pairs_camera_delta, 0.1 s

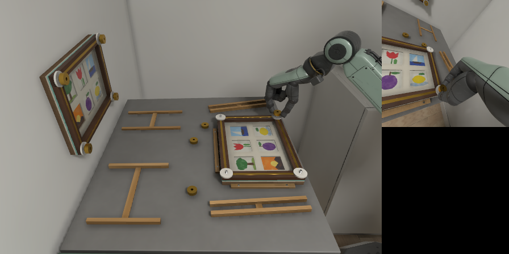R 283 -55 868, 2 80 60, -74 -39 55, 9, tips 19 36 149, 22 75 150, 8 54 84, -13 50 75. Base. Camera 1306, -4 -81 -58

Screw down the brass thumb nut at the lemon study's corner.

position x=-1 y=+0 z=-1 grip=+6 thumb thumb_x=+0 thumb_y=-4 thumb_z=+0 index index_x=-1 index_y=+5 index_z=+0 middle middle_x=+0 middle_y=+0 middle_z=-1 ring ring_x=+0 ring_y=+0 ring_z=+0 | base forward=+0 left=+0 turn_left=+0.0
